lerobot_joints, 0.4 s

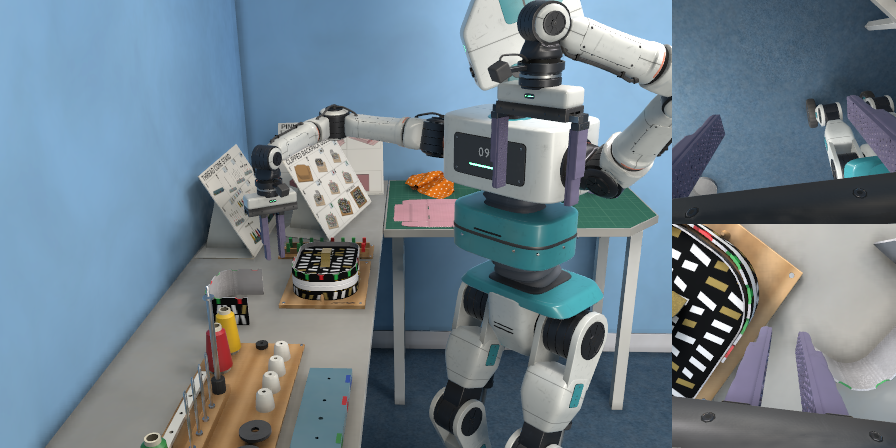R joints 102 71 -107 92 94 -84 -52, 452 -441 129, -1 -1 -100, 96 -29 -1, 26. L joints 150 43 -124 76 -53 111 -153, 430 330 463, 0 0 -100, 0 -100 0, 128. Torso joints 375. Base. Camera 1321 965 790, -57 -75 -34, -78 62 -4
{"right_j1.pos": 102.0, "right_j2.pos": 70.7, "right_j3.pos": -107.4, "right_j4.pos": 92.4, "right_j5.pos": 93.6, "right_j6.pos": -84.4, "right_j7.pos": -52.3, "right_grip.pos": 20, "left_j1.pos": 150.3, "left_j2.pos": 43.0, "left_j3.pos": -123.9, "left_j4.pos": 75.8, "left_j5.pos": -52.8, "left_j6.pos": 111.3, "left_j7.pos": -153.0, "left_grip.pos": 100, "t1.pos": 375.1, "forward.pos": 0.0, "left.pos": 0.0, "turn_left.pos": 0.0}

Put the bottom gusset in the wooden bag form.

{"right_j1.pos": 100.5, "right_j2.pos": 69.8, "right_j3.pos": -107.0, "right_j4.pos": 86.8, "right_j5.pos": 94.1, "right_j6.pos": -83.3, "right_j7.pos": -75.0, "right_grip.pos": 20, "left_j1.pos": 150.3, "left_j2.pos": 43.0, "left_j3.pos": -123.9, "left_j4.pos": 75.8, "left_j5.pos": -52.7, "left_j6.pos": 111.3, "left_j7.pos": -153.0, "left_grip.pos": 100, "t1.pos": 375.1, "forward.pos": 0.0, "left.pos": 0.1, "turn_left.pos": 0.0}
